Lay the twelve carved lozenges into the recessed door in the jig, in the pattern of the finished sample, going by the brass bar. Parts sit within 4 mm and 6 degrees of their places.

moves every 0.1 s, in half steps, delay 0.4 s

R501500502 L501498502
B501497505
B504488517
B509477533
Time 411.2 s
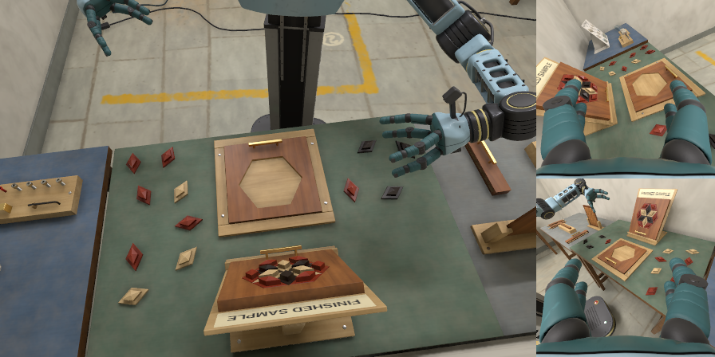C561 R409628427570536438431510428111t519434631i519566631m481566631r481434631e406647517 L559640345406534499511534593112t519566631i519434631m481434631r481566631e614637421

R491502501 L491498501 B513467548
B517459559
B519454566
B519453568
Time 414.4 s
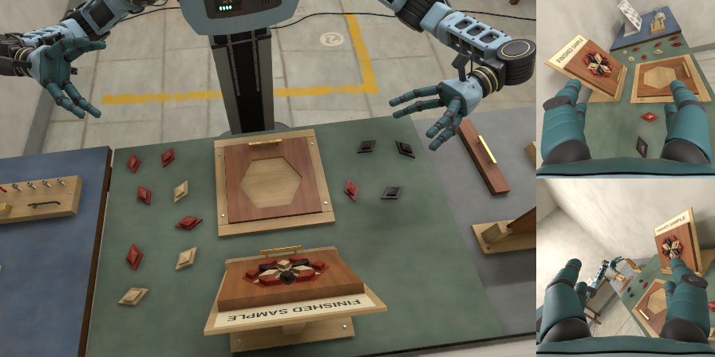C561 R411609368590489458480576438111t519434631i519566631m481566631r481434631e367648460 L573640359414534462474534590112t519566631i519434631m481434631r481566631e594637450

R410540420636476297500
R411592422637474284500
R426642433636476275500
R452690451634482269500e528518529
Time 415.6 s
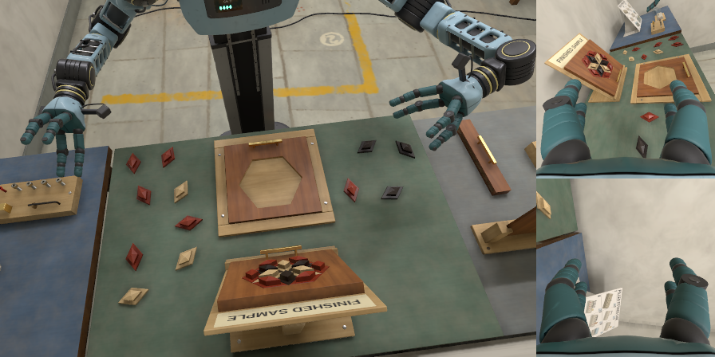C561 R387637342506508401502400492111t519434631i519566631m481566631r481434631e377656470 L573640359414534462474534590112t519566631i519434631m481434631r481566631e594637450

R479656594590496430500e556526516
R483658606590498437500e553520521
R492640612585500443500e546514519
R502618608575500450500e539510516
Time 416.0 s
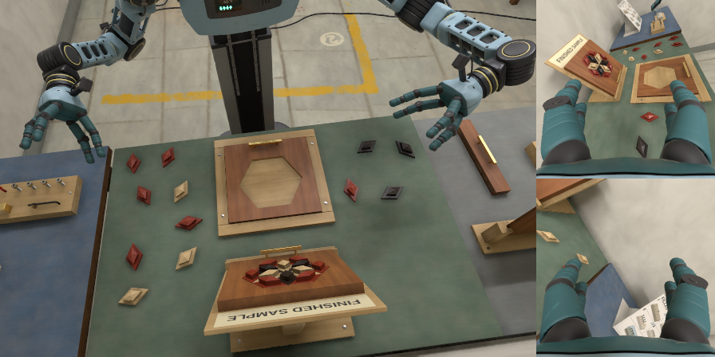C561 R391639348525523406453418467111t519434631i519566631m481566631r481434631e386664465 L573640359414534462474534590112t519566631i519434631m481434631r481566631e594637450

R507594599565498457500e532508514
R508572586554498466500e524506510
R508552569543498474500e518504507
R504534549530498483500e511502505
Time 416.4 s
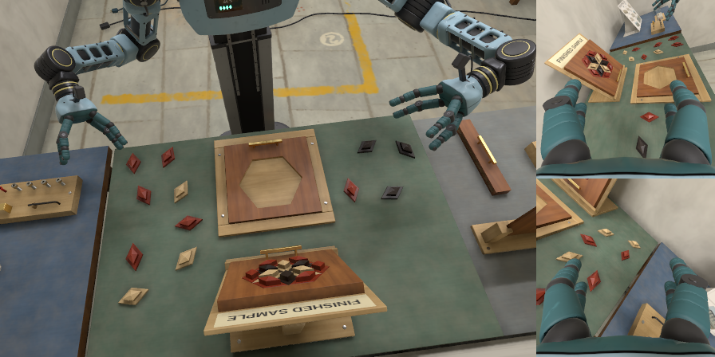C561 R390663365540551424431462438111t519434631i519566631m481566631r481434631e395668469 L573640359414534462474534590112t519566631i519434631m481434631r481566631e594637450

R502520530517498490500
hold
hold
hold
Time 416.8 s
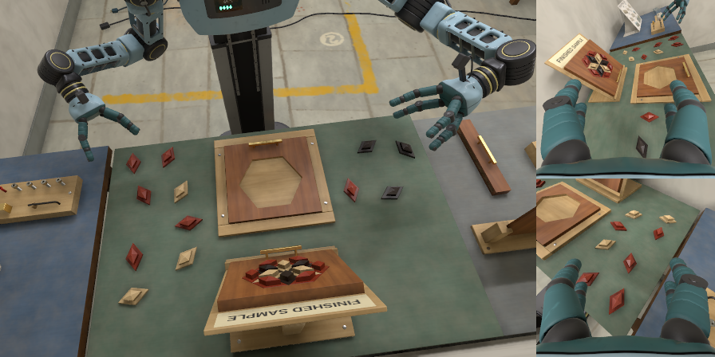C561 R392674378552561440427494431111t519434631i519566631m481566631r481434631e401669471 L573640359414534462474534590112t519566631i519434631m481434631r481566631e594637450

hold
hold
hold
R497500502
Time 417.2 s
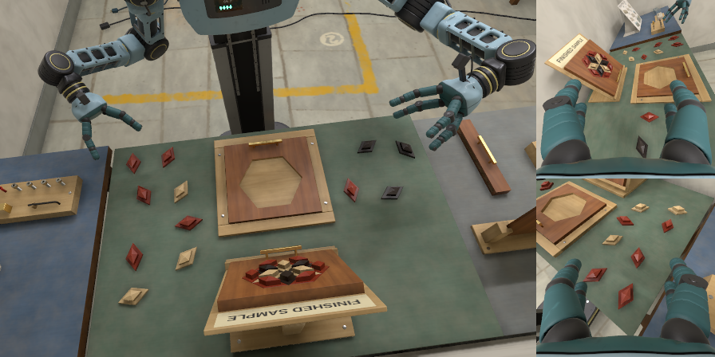C561 R393676380554563444428500431111t519434631i519566631m481566631r481434631e402669471 L573640359414534462474534590112t519566631i519434631m481434631r481566631e594637450

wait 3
R500512503t500507500i500493500m500493500r500507500 L491516501503492500500t500493500i500507500m500507500r500493500
R500522503t500512500i500488500m500488500r500512500 L483534500508482501500t500488500i500512500m500512500r500488500
R500532503t500511500i500489500m500488500r500512500 L477550499511476502500t500488500i500512500m500512500r500488500
R500534503t500511500i500489500m500489500r500511500 L474554499513472501500t500489500i500511500m500511500r500489500
R498534501t500511500i500489500m500489500r500511500 L476554498513472501500t500489500i500511500m500511500r500489500
R498532501t500511500i500489500m500489500r500511500 L476554498511472502500t500489500i500511500m500511500r500489500
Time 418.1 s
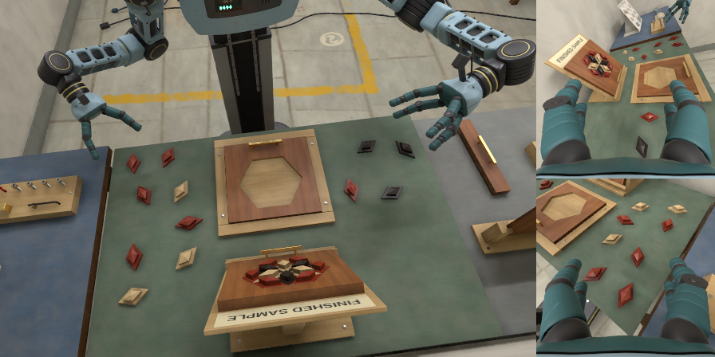C561 R392677381554563444428500431111t519436631i519565631m481565631r481435631e401669471 L573641359414534462473534590112t519564631i519435631m481435631r481565631e594638451

R498530501t500511500i500489500m500489500r500511500 L476552498512474503500t500489500i500511500m500511500r500489500
R498528501t500511500i500489500m500489500r500511500 L476552498512472503500t500489500i500511500m500511500r500489500
R500526503t500511500i500489500m500489500r500511500 L470564497516468501500t500489500i500511500m500511500r500489500
R500524503t500512500i500489500m500489500r500511500 L465576496518462501500t500488500i500511500m500511500r500489500
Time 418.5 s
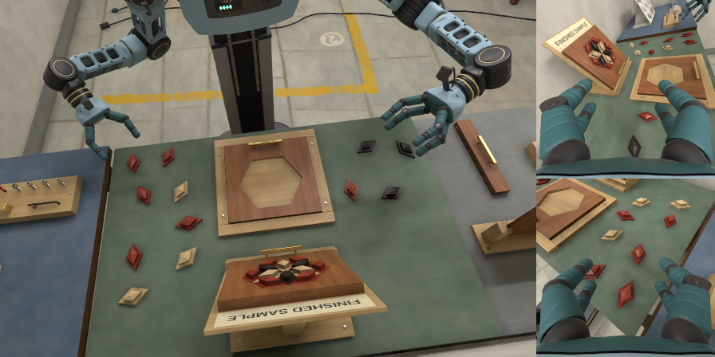C561 R392682381554563444428500431083t519451631i519550632m481550631r481450632e403669472 L569649358420537452460528588083t519549631i519450631m481450631r481550631e595641458

R500524503t500511500i500488500m500488500r500512500 L462582495520458503500t500489500i500512500m500512500r500488500
R498522501t500506500i500490500m500493500r500507500 L462582495520458503500t500494500i500510500m500510500r500490500
R498518501t500504499i500494499m500494499r500506499 L463578497517458503500t500497500i500506500m500506500r500494500e504498522
R498516501t500504499i500496499m500496499r500504499 L465574496517462503500t500497499i500504499m500504499r500496499
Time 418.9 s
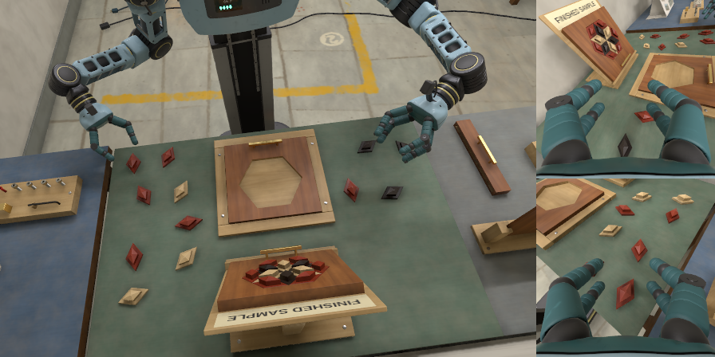C561 R392686381554563444428500431056t519465631i519538632m481537632r481463632e405670472 L566658357428539443447521582056t519535631i519463631m481463631r481537631e595643464

R498514501t500506499i500492498m500491498r500509498 L468568496516464501500t500499500
R500514503t500501500i500497500m500497500r500503500 L470562497514466502500i500501500m500501500
R500512503t500498500i500501500m500500501r500500501 L473556497513470501500
R500510503i500503501m500502501r500498501 L474552499511472502500
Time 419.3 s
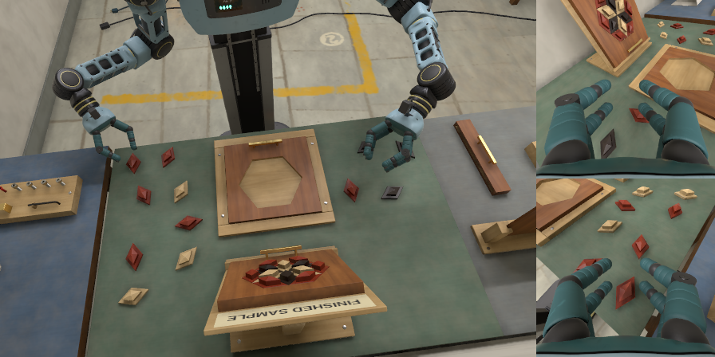C561 R392690381554563444428500431035t519475631i519526632m481527631r481473631e406670473 L560671356441546433429511570035t519525631i519474632m481474632r481526632e595645469

R498508501 L476544498511476502500
R498506501 L479540498508478501500
R498504501 L483534497508482501500
L486530498507484500500
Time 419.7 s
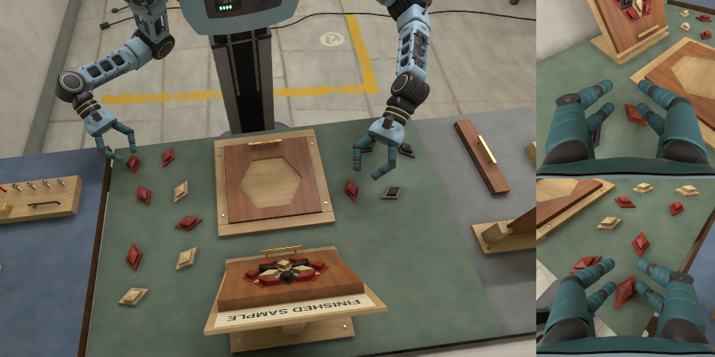C561 R392692381554563444428500431028t519478631i519522631m481523631r481478631e406670473 L556682355454551427417505556032t519524631i519476631m481476631r481524631e594645470

R500502503 L488526501506486501500
L491520501504488499500
L493514500503492500500
L496508501503494500500
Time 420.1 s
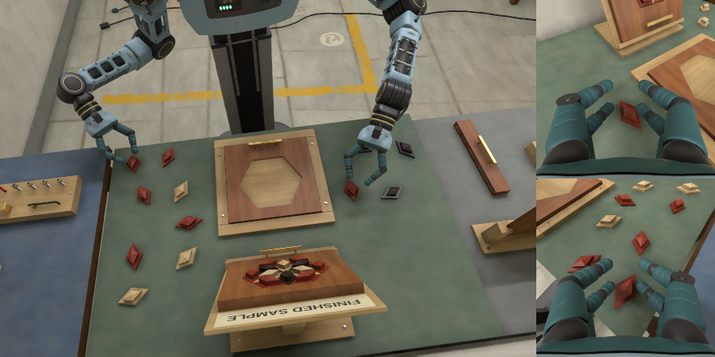C561 R392694381554563444428500431032t519476631i519524631m481523631r481477631e406670473 L553689354463555425411502545032t519524631i519476631m481476631r481524631e592649469

hold
hold
hold
hold
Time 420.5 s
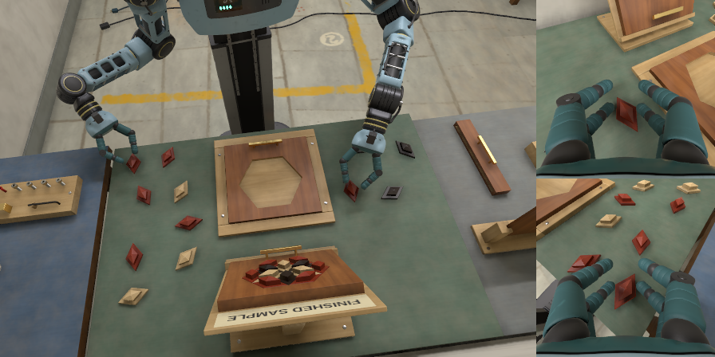C561 R392694381554563444428500431032t519476631i519524631m481523631r481477631e406670473 L551693354468557424408501539032t519524631i519476631m481476631r481524631e589653469

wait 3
L500498503
hold
hold
R501510502
R501522502
R501532502 L498498501
R501534502
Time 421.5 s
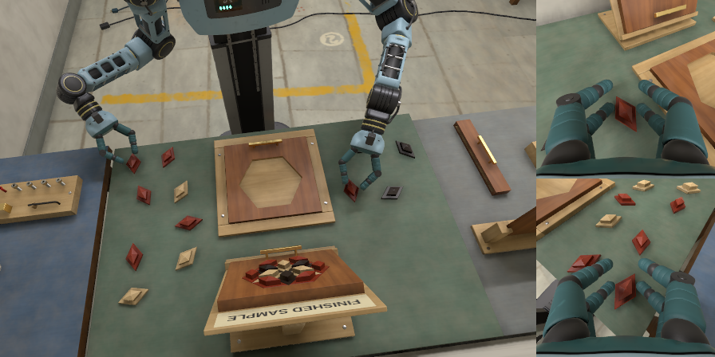C561 R392694381554563444428500431032t519476631i519524631m481523631r481477631e406670473 L551694354469557424407500538032t519524631i519476631m481476631r481524631e588653469

R501528502
R501522502t500505501i500494500m500495500r500505500
Rt500509501
R498508501t500505500m500495500r500506500
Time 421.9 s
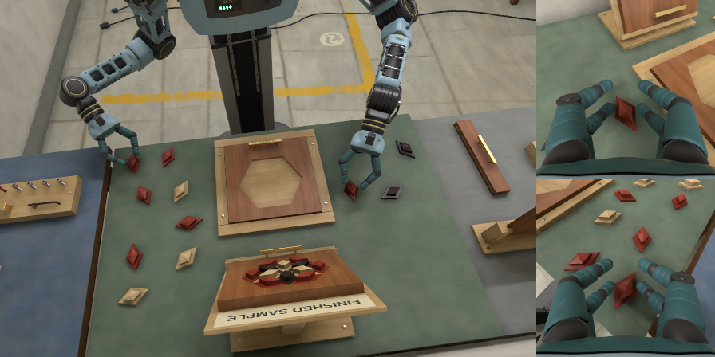C561 R392697381554563444428500431032t519476631i519524631m481523631r481477631e407670473 L551694354469557424407500538032t519524631i519476631m481476631r481524631e588653469

Rt500505500i500494500m500495500r500506500
Rt500503499i500495499m500495499r500505499
Rt500506498i500491497m500490497r500509497
Rt500508496i500489495m500486494r500514494
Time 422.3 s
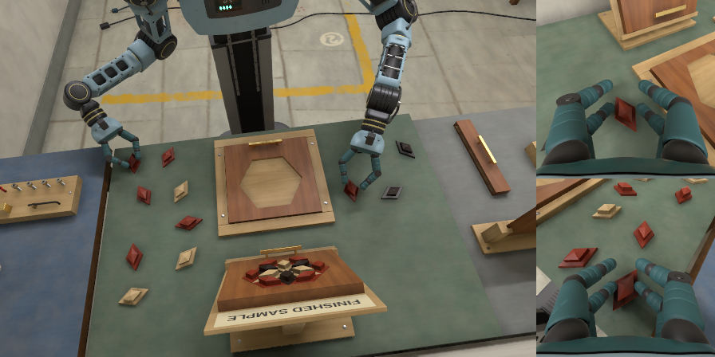C561 R392701381554563444428500431021t519482632i519520631m481520631r481480631e408670473 L551694354469557424407500538032t519524631i519476631m481476631r481524631e588653469

Rt500506497
Rm500487495
R500494503t500501500i500498499
R500488503t500498501i500503501m500491497r500510497
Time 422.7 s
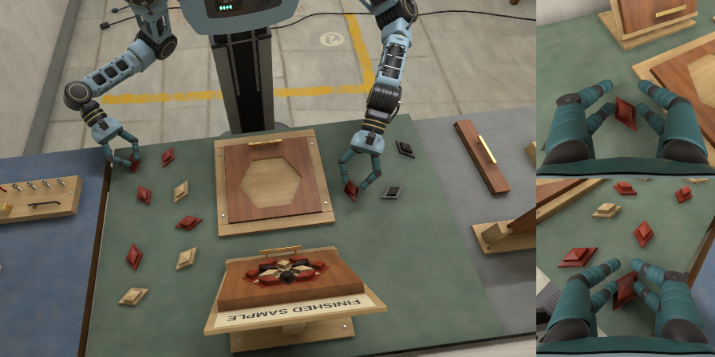C561 R392701381554563444428500431009t519487630i519513630m481518631r481482631e408670473 L551694354469557424408500538032t519524631i519476631m481476631r481524631e588653469

R500476503t500500501i500500501m500488496r500513496
R500466503t500501500i500499500m500487495r500513495
R500462503
R501462502i500498499r500514495
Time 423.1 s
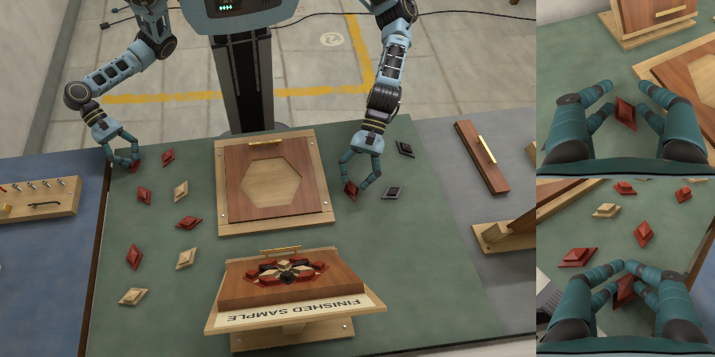C561 R392701381554563444428500431000t519492628i519506627m481518631r481482631e408670473 L551694354469557424408500538032t519524631i519476631m481476631r481524631e588653469

R501474502500500500500
R498484501
hold
hold
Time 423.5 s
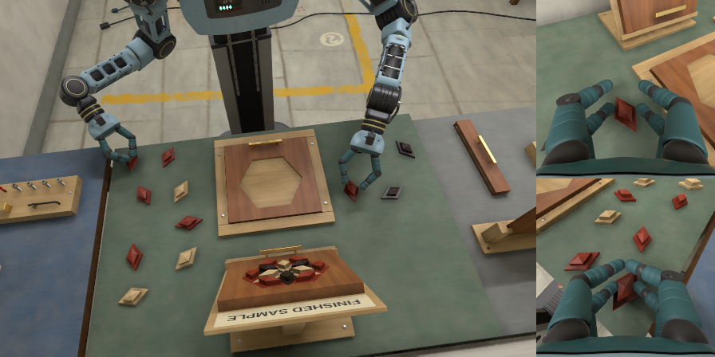C561 R392696381554563444428500431000t519492628i519507627m481518631r481482631e407670473 L551694354469557424408500538032t519524631i519476631m481476631r481524631e588653469

hold
hold
hold
hold
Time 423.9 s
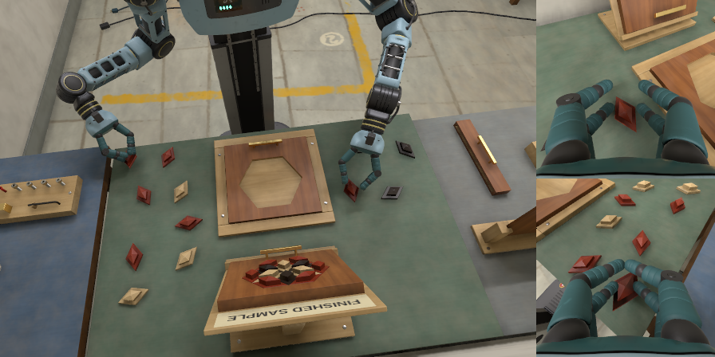C561 R392693381554563444428500431000t519492628i519506627m481518631r481482631e406670473 L551694354469557424408500538032t519524631i519476631m481476631r481524631e588653469

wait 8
R504484499
R510468493
R527452480500502500500
R547446466
R574452449500504500500
R595462436500504500500e522518462
R609476433500504500500e532520459
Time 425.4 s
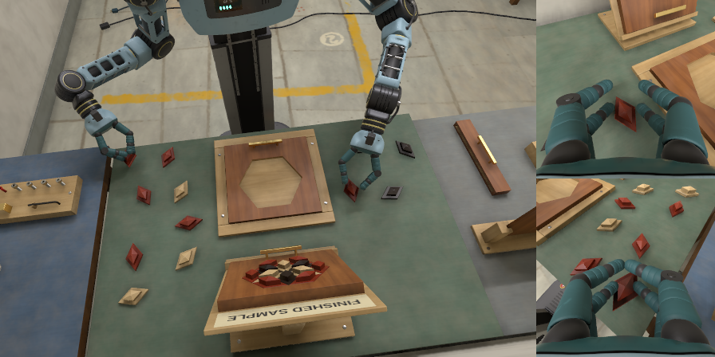C561 R393691380554563444428500431000t519492628i519506627m481518631r481482631e406670473 L551694354469557424407500538032t519524631i519476631m481476631r481524631e588653469

R618486434500506500500e541520461
R622492441e547518466
R627494447497506500500e549516469
R631496456e556512474
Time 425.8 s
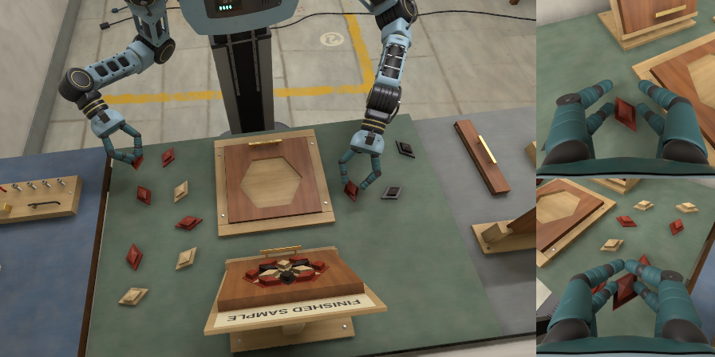C561 R405684371552564443426500432000t519492628i519506627m481518631r481482631e407672469 L551694354469557424407500538032t519524631i519476631m481476631r481524631e588653469

R635496461499506498500
R636496470500506500500
R640496478500506500500
R639496488
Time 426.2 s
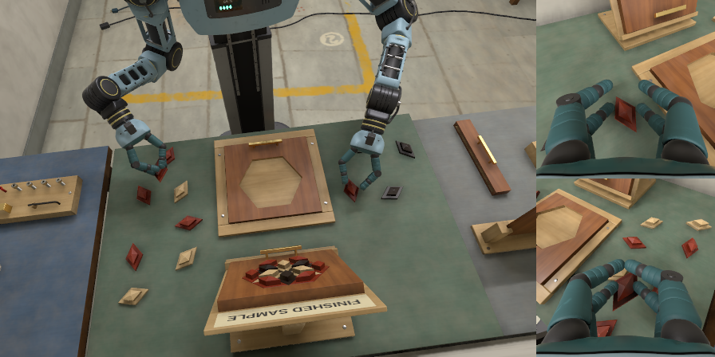C561 R424683361550564442424500434000t519492628i519506627m481518631r481482631e413675463 L551694354469557424407500538032t519524631i519476631m481476631r481524631e588653469

R640498495499504498500e542498497
R633500502500504500500e530498500
R625504508500504500500e509500499
R614510514e512498503
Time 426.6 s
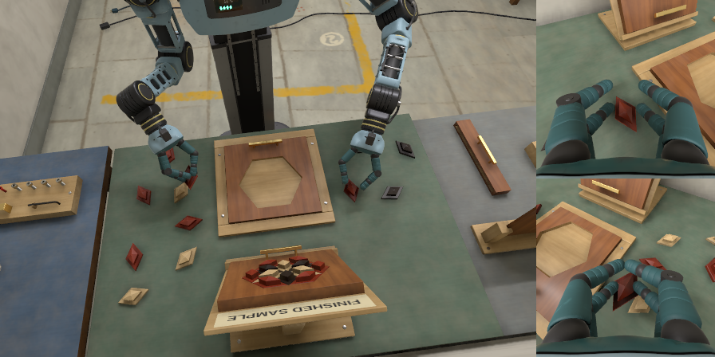C561 R445683356548564441422500437000t519492628i519506627m481518631r481482631e423676460 L551694354469557424407500538032t519524631i519476631m481476631r481524631e588653469

R599518517499502498500e505498504
R578532515499502498500e492500503
R555542514e488500507
R531548509e488500507
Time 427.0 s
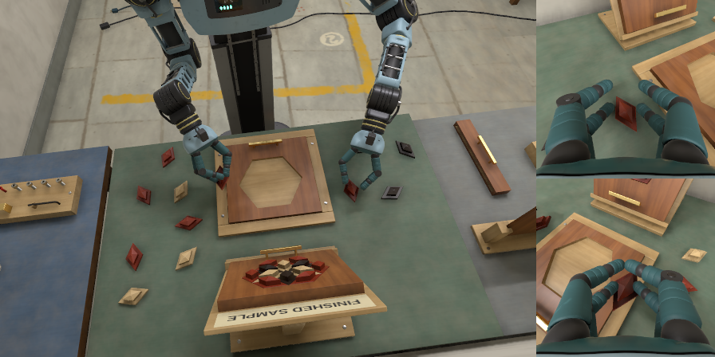C561 R466683356546565439421500439000t519492628i519506627m481518631r481482631e429676459 L551694354469557424407500538032t519524631i519476631m481476631r481524631e588653469

R515548507e490500510
R504540505e490500507
R500530503
R497518502500500500500
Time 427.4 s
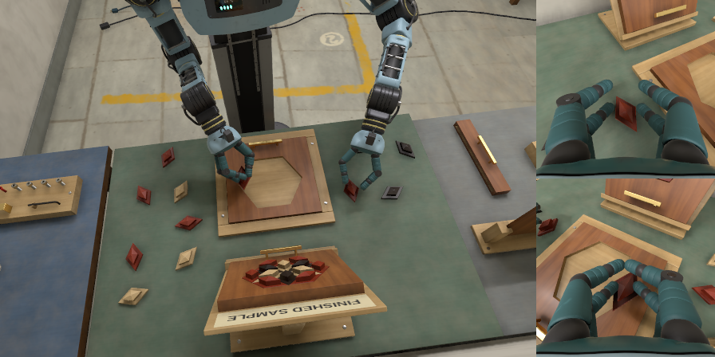C561 R478688358546564439420500440000t519492628i519506627m481518631r481482631e429675460 L551694354469557424407500538032t519524631i519476631m481476631r481524631e588653469

hold
hold
hold
R498500501
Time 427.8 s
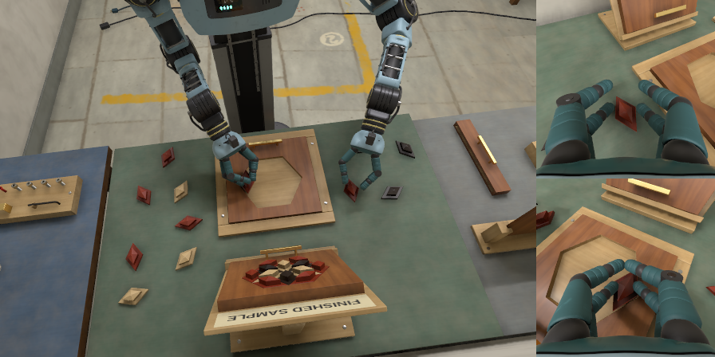C561 R480694358546564439420500440000t519492628i519506627m481518631r481482631e427675461 L551694354469557424408500538032t519524631i519476631m481476631r481524631e588653469

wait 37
R500500503 L497510500
R500502503 L496522501
R500506503 L496532501
R498508501 L497536500
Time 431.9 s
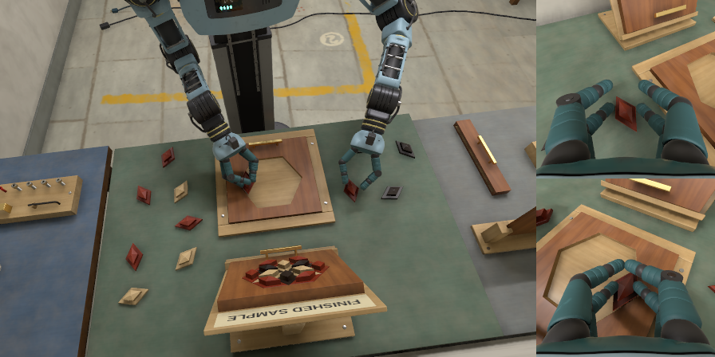C561 R480695358546564439420500440000t519492628i519506627m481518631r481482631e427675461 L551694354469557424408500538032t519524631i519476631m481476631r481524631e588653469

R497508502 L497530500
R496506501 L498522501t500494500i500506500m500506500r500495501
R496504501 L498514501r500491501
R496504501 L498508501t500494500i500506500m500506500r500496501
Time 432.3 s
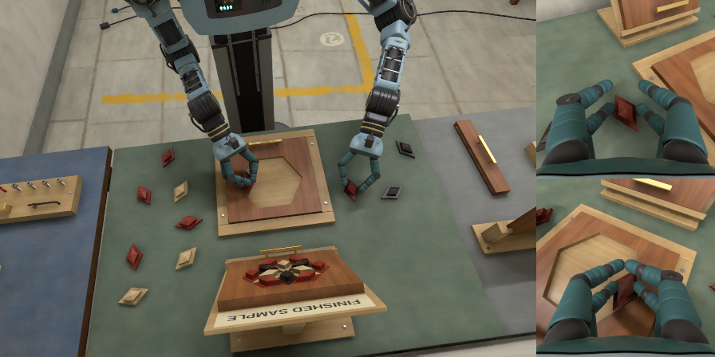C561 R480696358546564439420500440000t519492628i519506627m481518631r481482631e427675462 L551697354469557424408500538032t519524631i519476631m481476631r481524631e587654469

Lt500495500i500506500m500506500r500495500
R497504502 Lt500497499i500505499m500505499r500495498
Lt500495497i500508496m500509496r500490496
Ri500499500r500513495 Lt500493496i500511495m500513494r500486494
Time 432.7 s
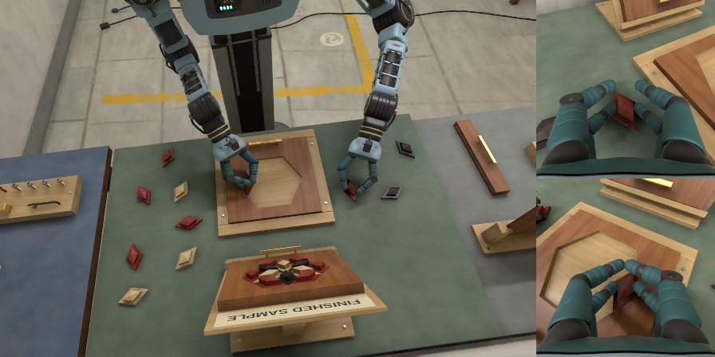C561 R480697358546564439420500440000t519492628i519506627m481518631r481482631e427675462 L551701353469557424408500538023t519519631i519480631m481480631r481519632e586655468

R498500501t500497501i500503501m500491497r500509497 Lt500495498i500509496m500513495
R498496501t500491502i500511503m500499499r500501499 Li500505498
Rt500487503i500515504m500504500r500496500 L498494501
Rt500489502i500513503m500505500r500495500 L498488501t500502501i500496502m500509497r500491497
